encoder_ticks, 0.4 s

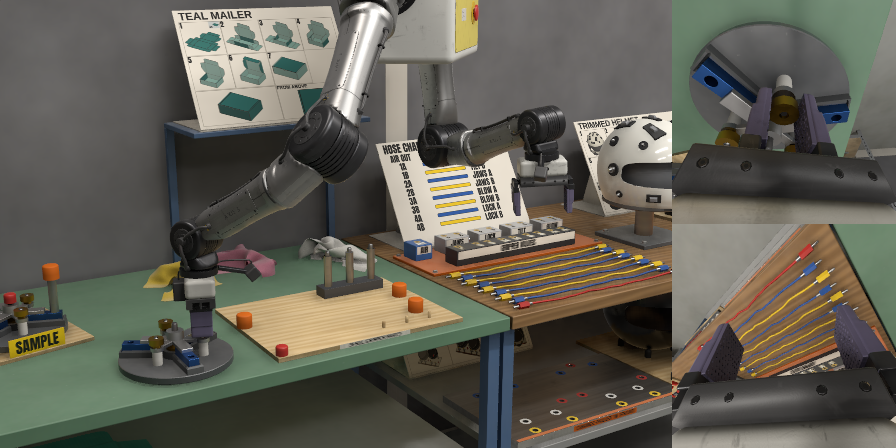R joints -3 -2 -139 106 3 -110 35, -252 0 221, -4 -4 -100, 96 26 -5, 94. L joints -5 50 -28 83 47 -59 -138, 314 465 71, 1 0 -100, -46 89 0, 26. Torso joints 604. Base. Camera -420 1914 672, 30 -92 -25, -95 -30 -2
2009,2023,462,3257,2082,797,2451,94,1992,2612,1728,2996,2579,1373,474,26,604,0,0,2048

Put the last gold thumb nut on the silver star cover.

2008,2023,462,3257,2083,797,2451,94,2019,2645,1659,2999,2606,1405,194,41,604,0,0,2048
